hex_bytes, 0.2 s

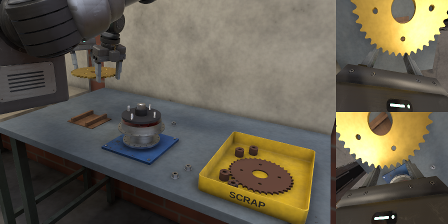R -217 259 1007, -12 98 13, 76 0 66, 71. L -343 257 1153, 12 98 -14, -76 0 -65, 69. Base. Camera 471, 1 36 93, 100 -3 0

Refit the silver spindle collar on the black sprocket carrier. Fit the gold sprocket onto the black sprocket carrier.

8008008008008008005C98008008008008008005F98377FF7B0
